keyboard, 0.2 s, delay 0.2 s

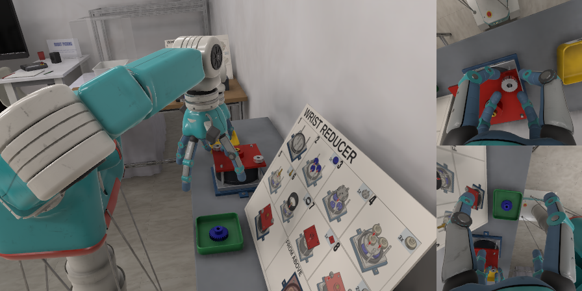R -43 318 567, 0 100 1, -84 0 54, 126, tips 0 -73 123, 72 0 123, 0 72 123, -72 0 123. L -35 414 871, 0 100 -1, -56 0 83, 44, tips 0 29 123, 28 0 123, 0 -28 123, -28 0 123. Base. Camera 510, -3 43 90, 100 8 0

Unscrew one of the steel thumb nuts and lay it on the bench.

L> x3 thumb 0 -4 0 index -4 0 0 middle 0 4 0 ring 4 0 0
